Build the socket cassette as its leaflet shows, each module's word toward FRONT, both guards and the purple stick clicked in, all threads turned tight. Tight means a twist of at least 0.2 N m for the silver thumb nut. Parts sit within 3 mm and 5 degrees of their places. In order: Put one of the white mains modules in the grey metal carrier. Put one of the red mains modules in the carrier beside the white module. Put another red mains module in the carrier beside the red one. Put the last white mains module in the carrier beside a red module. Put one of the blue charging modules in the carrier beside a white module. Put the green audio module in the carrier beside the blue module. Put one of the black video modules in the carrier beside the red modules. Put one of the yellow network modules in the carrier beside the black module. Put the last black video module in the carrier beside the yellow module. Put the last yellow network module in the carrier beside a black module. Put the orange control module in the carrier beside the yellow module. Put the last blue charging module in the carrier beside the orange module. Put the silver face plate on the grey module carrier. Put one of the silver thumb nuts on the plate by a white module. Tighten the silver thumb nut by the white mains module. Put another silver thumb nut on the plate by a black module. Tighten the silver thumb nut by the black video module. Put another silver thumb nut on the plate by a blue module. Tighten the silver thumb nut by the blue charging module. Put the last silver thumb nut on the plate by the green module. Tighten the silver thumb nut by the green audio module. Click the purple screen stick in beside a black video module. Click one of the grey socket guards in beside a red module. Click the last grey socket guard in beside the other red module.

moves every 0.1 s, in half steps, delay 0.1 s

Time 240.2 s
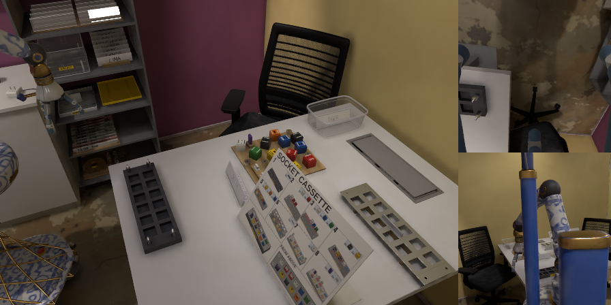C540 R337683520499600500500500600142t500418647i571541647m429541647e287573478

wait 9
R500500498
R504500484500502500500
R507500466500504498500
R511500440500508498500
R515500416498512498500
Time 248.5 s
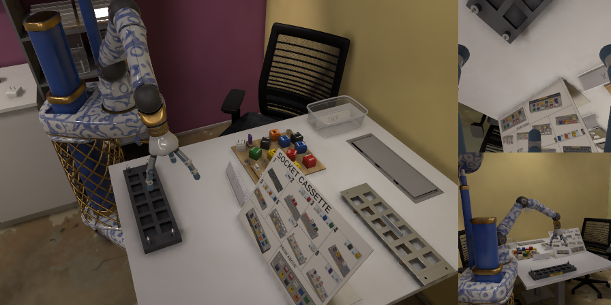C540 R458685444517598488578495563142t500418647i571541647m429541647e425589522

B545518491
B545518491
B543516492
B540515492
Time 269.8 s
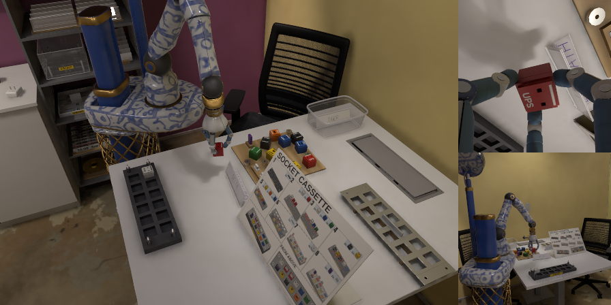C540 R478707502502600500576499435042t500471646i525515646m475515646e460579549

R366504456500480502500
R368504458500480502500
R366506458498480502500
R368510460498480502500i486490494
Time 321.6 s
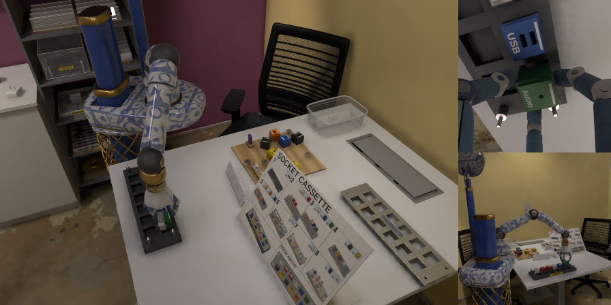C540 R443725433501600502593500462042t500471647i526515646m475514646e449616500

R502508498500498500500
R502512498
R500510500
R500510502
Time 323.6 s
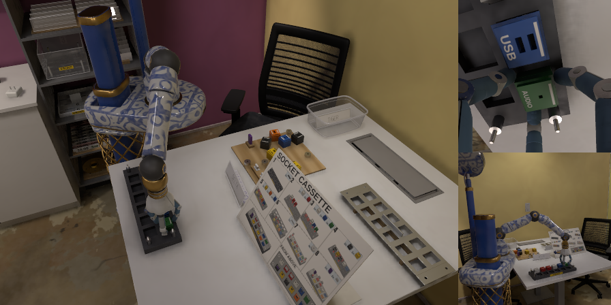C540 R443731433501600502593500463048t500467647i528516646m472515646e449620498

hold
Rm499501500
Rm499501500
R500492500i501501500
R500482502
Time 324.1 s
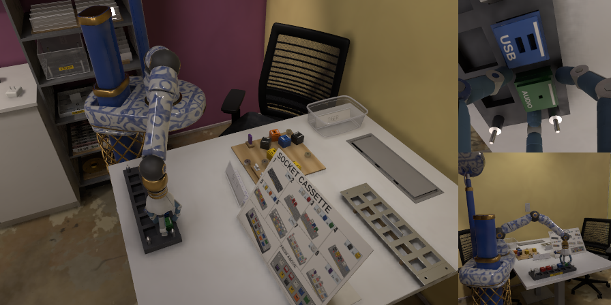C540 R443730433501600502593500463053t500465647i530517646m470517646e449620498

R503466507500498502500
R511452514500496502500
R526446532502492500500
R542448551502488500500
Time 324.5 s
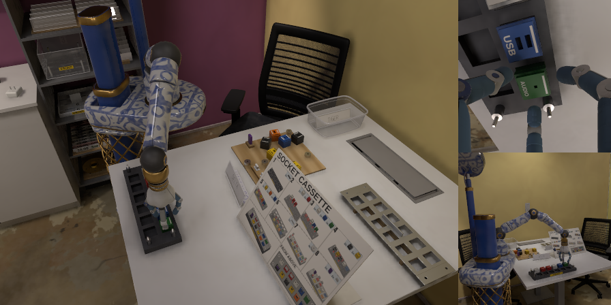C540 R446722436500600502594500466054t500465647i531518646m469517646e450612503

R560462572500482500500
R574476590500478500500
R582486599502478500500
R587492604502478500500
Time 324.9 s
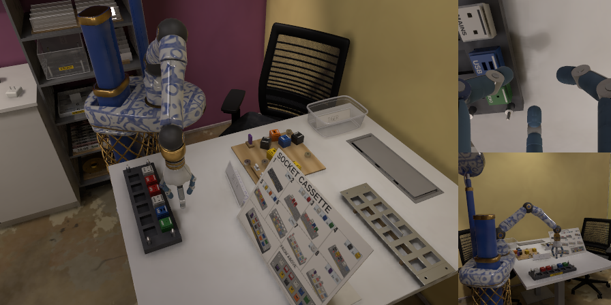C540 R460715454500600501598500480054t500465647i531518646m469517646e456599515

R589496605500478500500e541462566
R587496606500478500500
R587496606502478500500
R587496604502478500500
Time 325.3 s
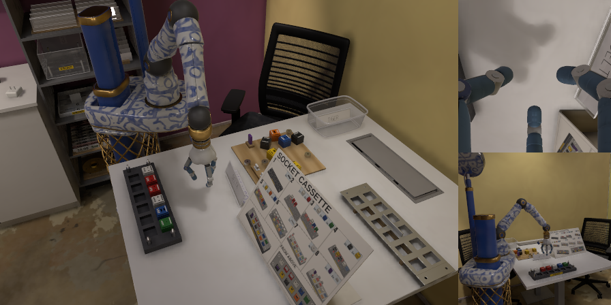C540 R479715477500600501600500496054t500465647i531518646m469517646e464591529

R587496604500478500500
R587496604500478500500
R587496606502478500500
R587496604502478500500
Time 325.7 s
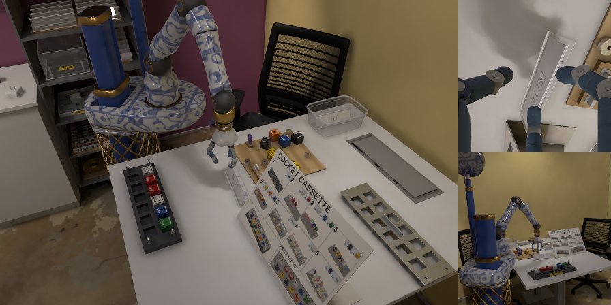C540 R498714499500600500599500512054t500465647i531518646m469517646e470587542

R585498604502478500500
R587498606500478500500
R587498604500478500500e534504561
R587498604500478500500
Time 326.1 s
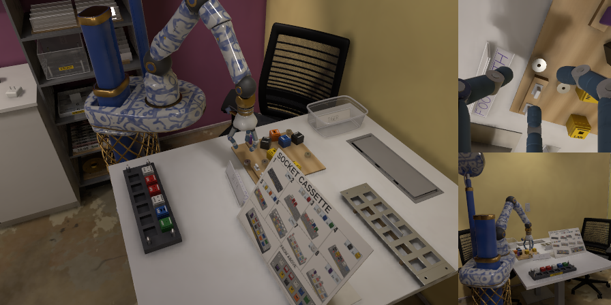C540 R516713521500600500596500528054t500465647i531518646m469517646e477587555

R579502597500480498500
R572508588502482498500
R556516569502486500500
R540522547500490500500
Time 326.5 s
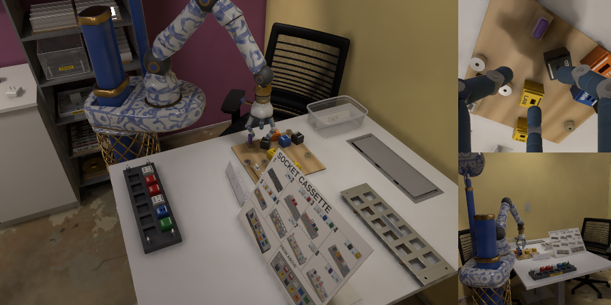C540 R531715539499600500591501540054t500465647i531518646m469517646e483591564

R521522526500494498500
R510518510
R502510502
hold
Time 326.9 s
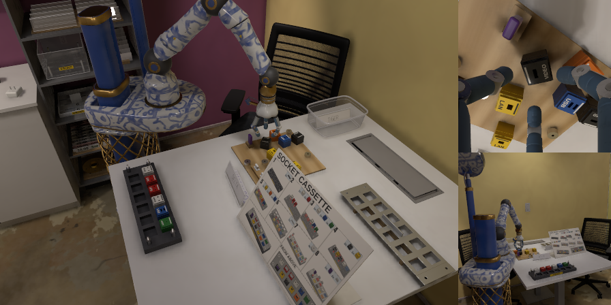C540 R534719543500600500590500543054t500465647i531518646m469517646e486594565

hold
hold
R500506500
R500514500
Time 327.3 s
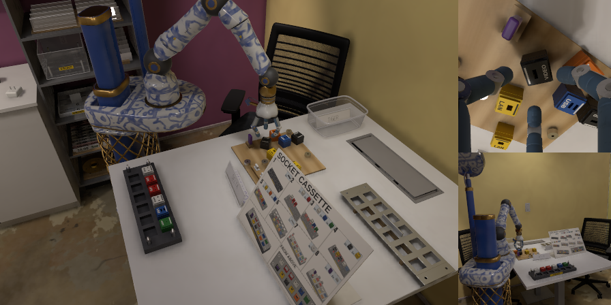C540 R534719543500600500590500543054t500465647i531518646m469517646e486594565

R502522500
R502530500
R500536500
R500536500
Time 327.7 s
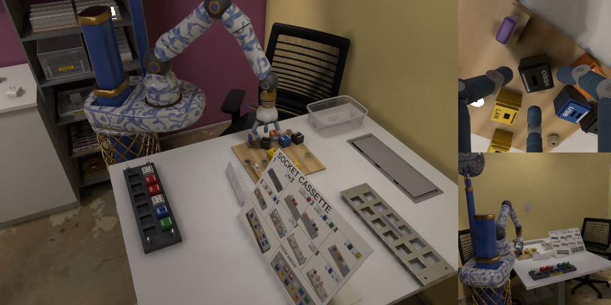C540 R534726543500600500590500543054t500465647i531518646m469517646e490598564

R500530500
R498524500
R500516500
R500510500
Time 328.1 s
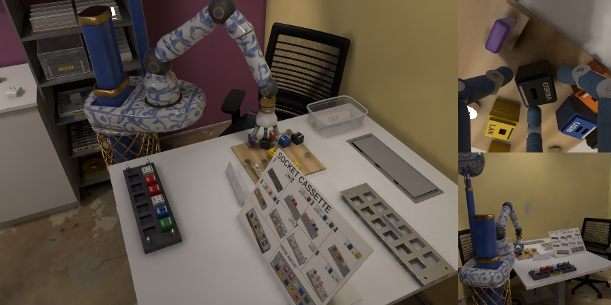C540 R534731543500600500590500543054t500465647i531518646m469517646e492601563

R500504500
hold
hold
Rt500506499i496498500m504498500
hold
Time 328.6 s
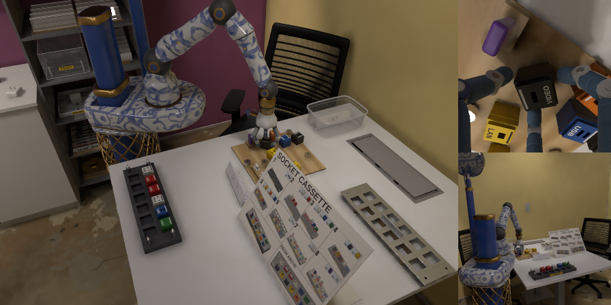C540 R534732543500600500590500543053t500466647i530517646m470517646e493601562

Rt500505500m504498500
Rt500504500i496498500m504498500
Rt500499500i501500500m504498500
Rt500504499i495497499m505497499
Rt500508497i489494496m510494496
Rt500513496i483491494m514492494
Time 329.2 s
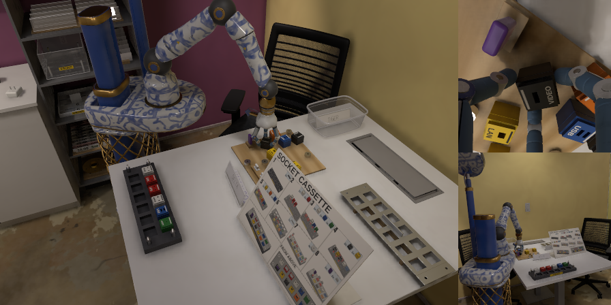C540 R534732543500600500590500543045t500470647i528516647m474515647e493601562

R500496500i485491494
R500488500
R498472500t500511496
R498456498500504500500i486490494
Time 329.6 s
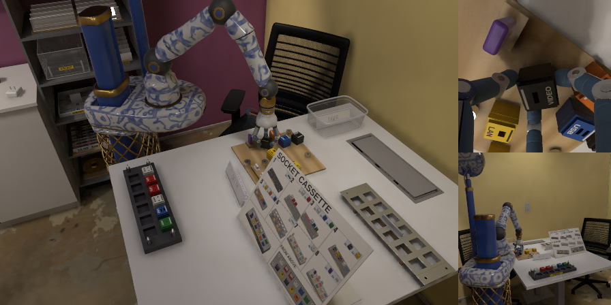C540 R534730543500600500590500543042t500471646i526516646m475514646e491599563

R493440495500514500500
R486426488500530500500
R469424477500550502500
R450434463502570502500e456458516
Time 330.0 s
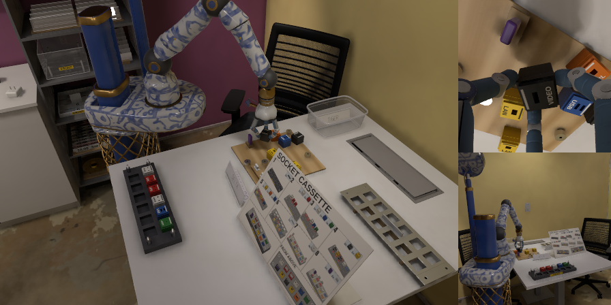C540 R532716541501600499596499528042t500471646i526516646m475514646e483590566

R431454448502582500500i487489494e459464508
R414472435500592500500e460470495
R403486427500596502500e467478488
R398492424500596502500
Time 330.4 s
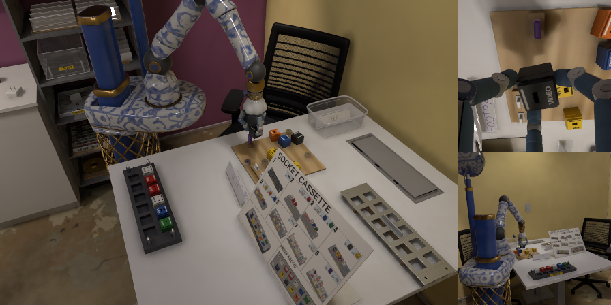C540 R516708529501600500594499466042t500471646i526516646m475514646e474583565

R396496426500596502500
R396498426500594502500
R394500426500594502500
R394502426500594502500
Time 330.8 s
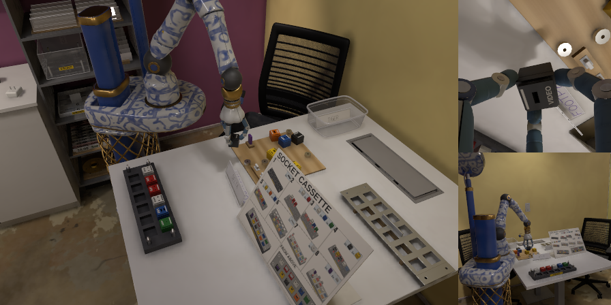C540 R494707513501600500549500413042t500471646i526516646m475514646e470581559

R393502429500596500500
R393502431498594500500
R391502429498596502500
R391502431500596502500e511524451
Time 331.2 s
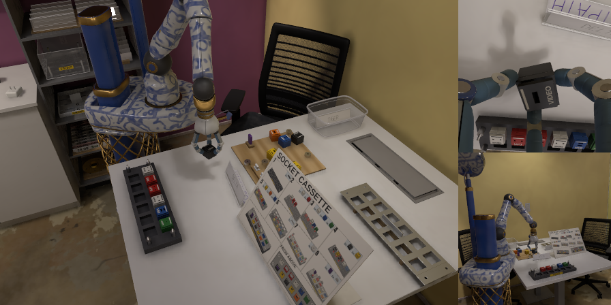C540 R471707498501600500480500402042t500471646i526515646m475514646e468583550

R392504433500594502500i487488494m513494495
R390504433498594502500
R388504434498594502500
R388504436498596500500
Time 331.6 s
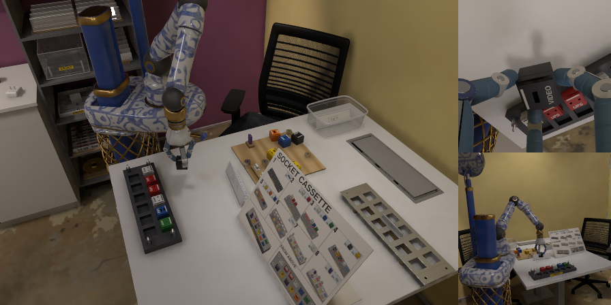C540 R448708484500600500421500438042t500471646i527515646m476514646e470590537

R391508439498596500500
R395514442500592500500i486490494m511493495
R409526450500584500500
R429542460498570502500
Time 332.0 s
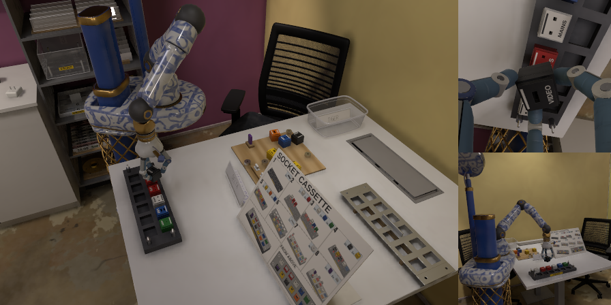C540 R425710471501600501400501504042t500471646i527515646m476514646e466601520

R452554474498552502500e492558447
R475558486498530500500e496548460
R491548496498514500500
R498534500
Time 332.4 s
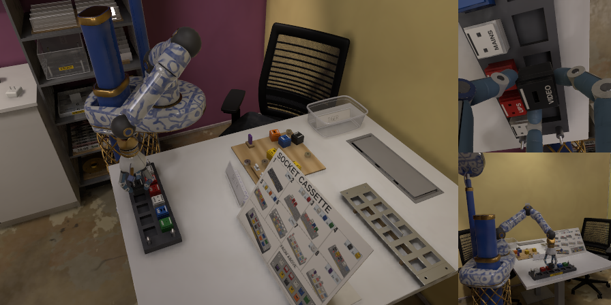C540 R416722466500600500407500536042t500471646i527515646m476514646e465611510

R500518500
hold
hold
hold
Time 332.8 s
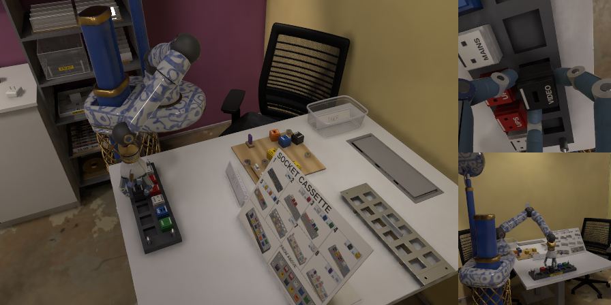C540 R416725466500600500407500537042t500471646i527515646m476514646e464612509

R500500500
R500500500498500500500
R500500500496498499500t500512495i486489494m510494496
R500502502494498499500
R500504502
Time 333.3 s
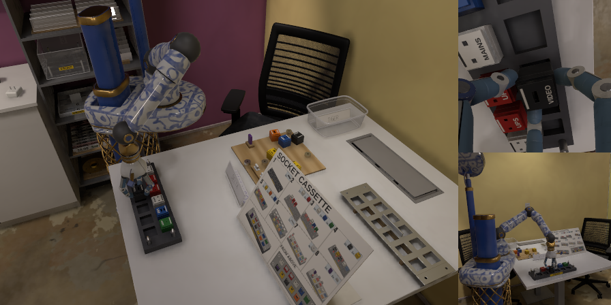C540 R416725466500600497407501537042t500471646i527515646m476514646e464611510

R500506500498498500500
R500510500
R500510500
R500510500
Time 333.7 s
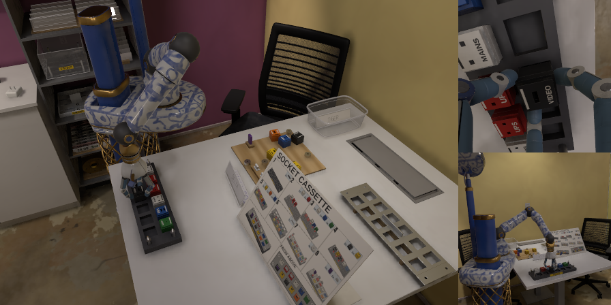C540 R416727466500600496407501536042t500471646i527515646m476514646e464612509

R500510500
R500512500
R500512500
R500510500
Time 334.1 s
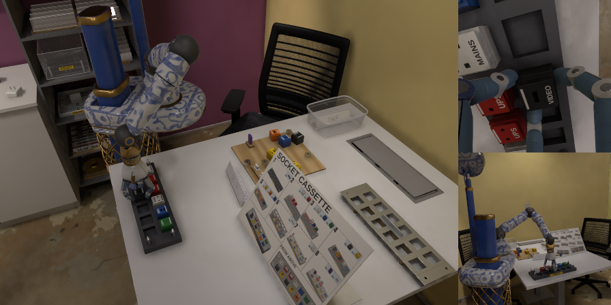C540 R416730466500600496407501536042t500471646i527515646m476514646e463614508

R500510500m509494497
hold
hold
R500500500
hold
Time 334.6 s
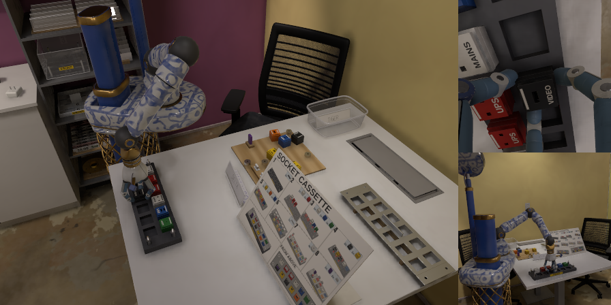C540 R416731466500600496407501536042t500471646i527515646m476513645e463614507

hold
hold
R500500500
hold
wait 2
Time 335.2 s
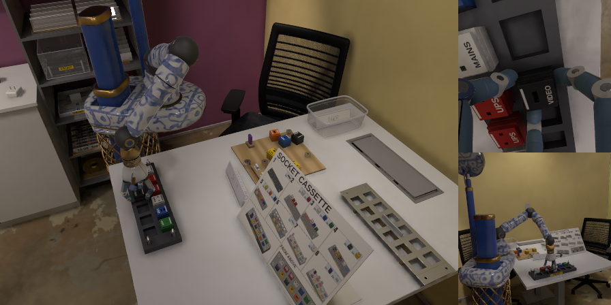C540 R416731466500600496407501536042t500471646i527515646m475514646e463614507

Rt501512496m508495498
Rt500506498i493495497m504497499
Rt500499500i500500501m501500500
Ri501500500m499500500
Rt500499500i502501500m499501500
Rt500498500m498501500
Rt500498500i502501500m498501500
Rt500498500
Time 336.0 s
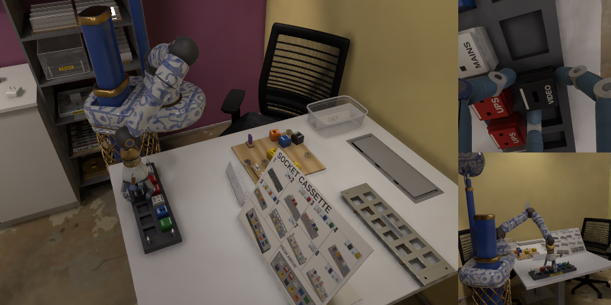C540 R416731466500600496407501536049t500467646i530516647m473515646e463614507

Rm497502500
Rt500499500i501501500
Rt500499500
R500496500m498501500
R500488500t500499500
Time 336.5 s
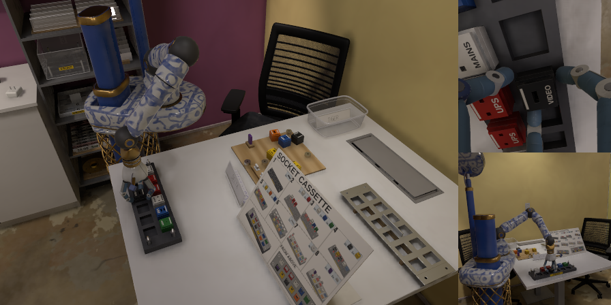C540 R416731466500600496407501536053t500466646i531517647m470517646e463614507

R504474501500498500500
R511458504500494500500
R528448509500488500500
R550446515500480500500m500501500
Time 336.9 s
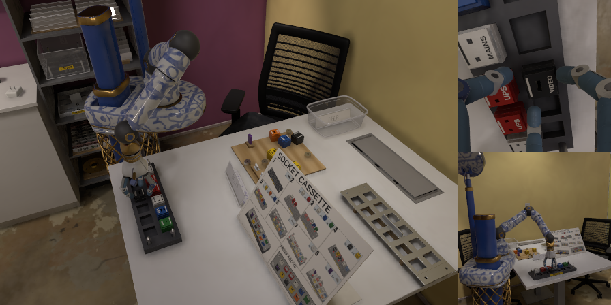C540 R418723467500600496405502531054t500465646i531517647m469517646e465608512

R575456520502472502500
R601470526502464502500
R615484529502460502500
R622492532502458502500e550484570
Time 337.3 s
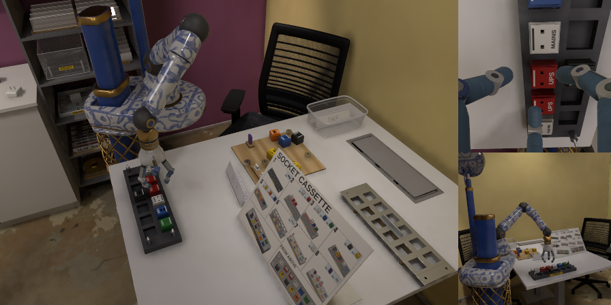C540 R438716472500600497400500507054t500465646i531517647m470518646e473600526

R624496533502458502500e550492568
R627498535502460500500
R627496535502460500500
R626496533500458500500
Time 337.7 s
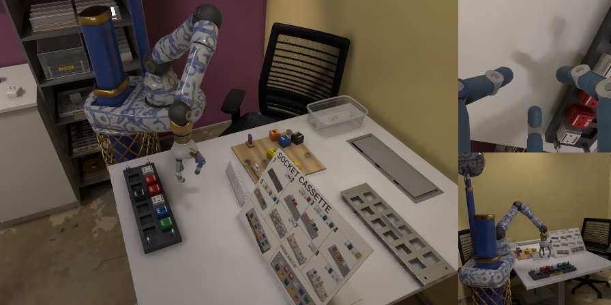C540 R465715479500600498403499476054t500465646i531517647m470518646e483599540

R624496531500458500500
R626498533502458500500
R626498533502458500500
R624498533502460500500e530518541
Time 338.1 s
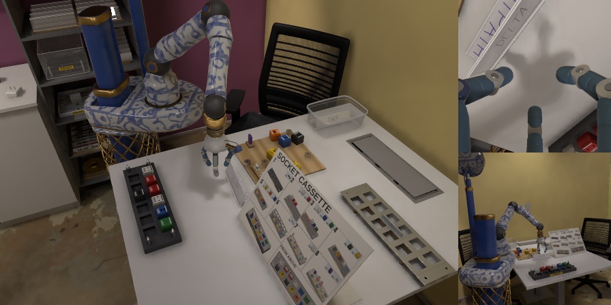C540 R492714486500600498415499448054t500465646i531517647m470518646e489600551

R624496533500460500500e530522539
R627498535500458500500e526524532
R624498533502458498500e524528522
R626496533502458498500
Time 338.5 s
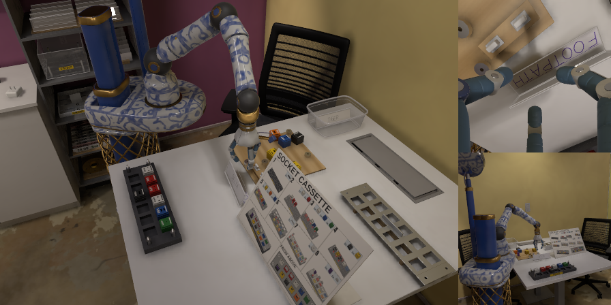C540 R519714493499600499435499424054t500465646i531517647m470518646e495606558

R626498533502460498500
R624498533500460500500
R618502531500462498500
R607506529502464498500
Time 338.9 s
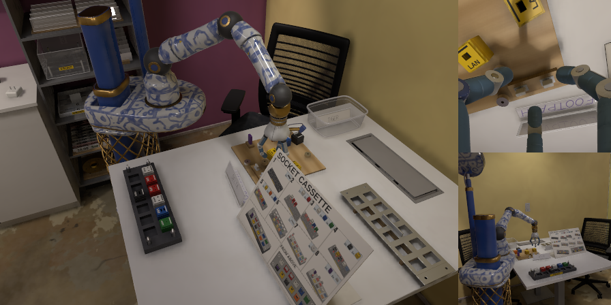C540 R545714501499600499460499408054t500465646i531517647m470518646e501615559

R587514520502470498500
R564522514502480498500
R536522507500488498500
R514520501
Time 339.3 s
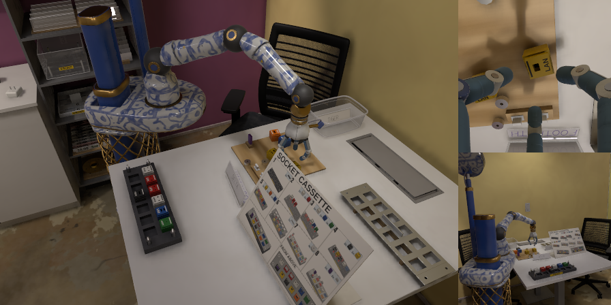C540 R560717504499600500476500403054t500465646i531517647m470518646e505625557

R504514499
hold
hold
hold
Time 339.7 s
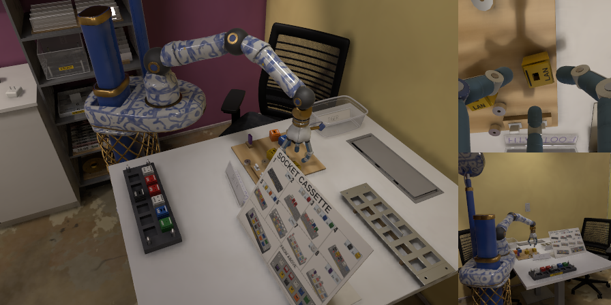C540 R560719504500600500476500403054t500465646i531517647m470518646e505626556

R500504498
R499512496
R497522496
R497530496502498498500
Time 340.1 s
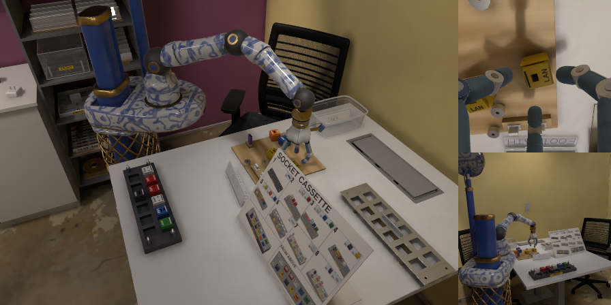C540 R560722504500600500476500403054t500465646i531517647m470518646e505628556

R498534498
R500534498
R500530498
R500524498
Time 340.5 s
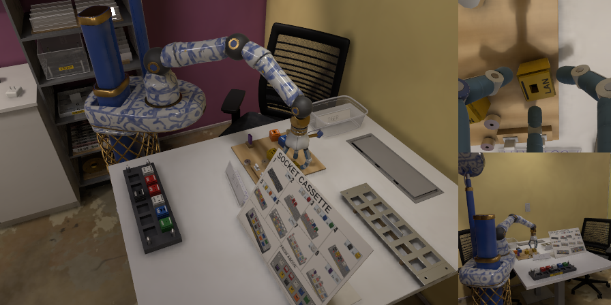C540 R560729503500600500477501403054t500465646i531517647m470518646e506632554

R500516500
R500510500
hold
hold
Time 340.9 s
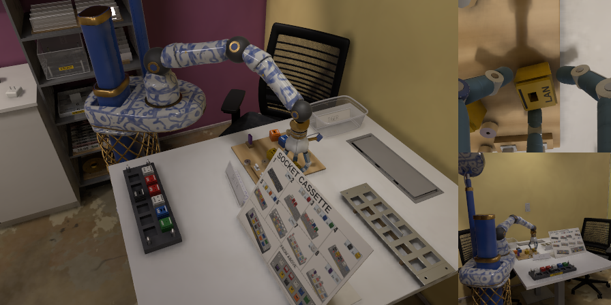C540 R560731503501600500477500403054t500465646i531517647m470518646e506633554

hold
Rt500504500i496498500m503498500
hold
Rt500504500i496498500m503498500
Rt500504500i496498500m503498500
Rt500504500i496498500m503498500
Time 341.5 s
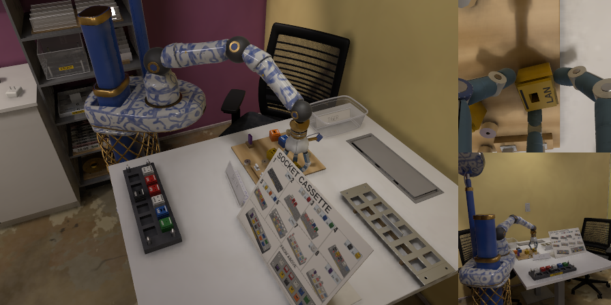C540 R560731503501600500477500403045t500470647i526515647m473516646e506633554

Rt500499500i499500500m500499500
Rt500503499i494497498m505497499
Rt500508497i489493495m511494496
Rt500513496i485491493m515492494
Ri486491494
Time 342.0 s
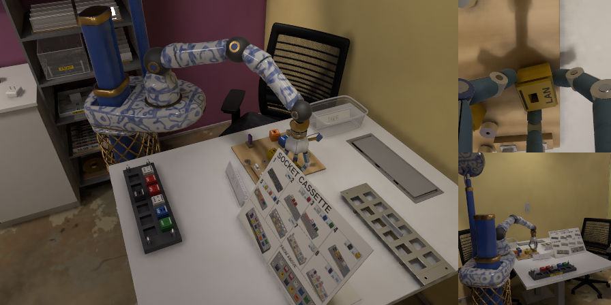C540 R560731503501600500477500403043t500470646i525514646m474515646e506633554

R500494500
R500486500i487492495m513491495
R498474500
R496458501500502500500e496476513
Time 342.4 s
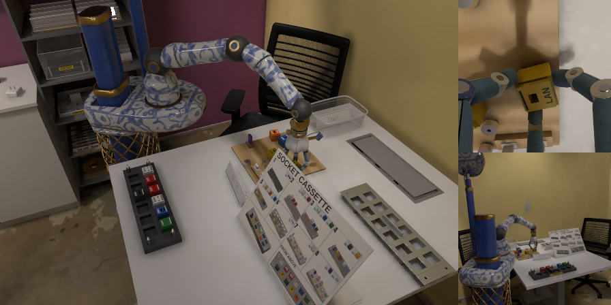C540 R560729503501600500477500403042t500470646i525514646m474516646e506631554

R487444498500506500500
R470434493500514500500
R447434490500522500500
R422442484500530502500
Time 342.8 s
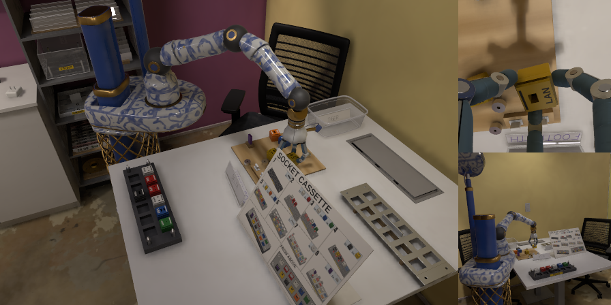C540 R554716502502600500468500405042t500470646i525514646m474515646e503620558

R397454481500536502500
R380468478500540502500
R371478476500540502500e465444511
R369484476500542502500m512490495e468454504
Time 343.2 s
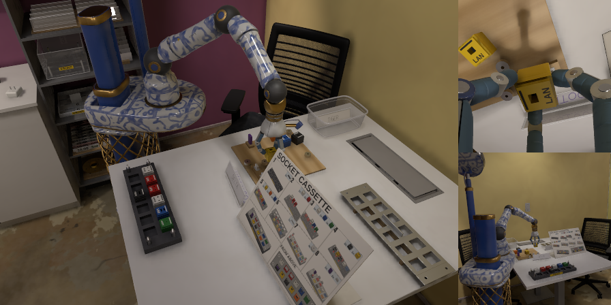C540 R529708498502600500443501418042t500470646i525514646m474515646e495605561

R369490476500542502500e469458496
R365494475500542502500e469462488
R367498474500542502500
R365500475500542502500
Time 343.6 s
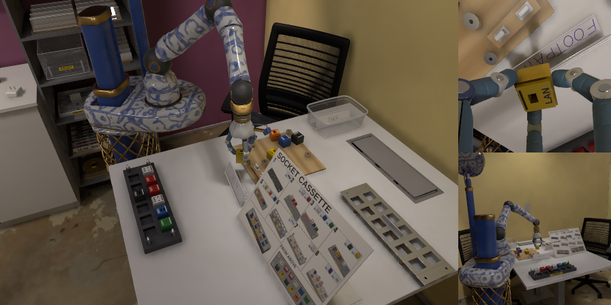C540 R501707493502600499420501440042t500470646i524514646m474515646e488596558

R367502476500542502500
R367502476500542502500
R367502476500542502500
R365502477500542502500e475496456
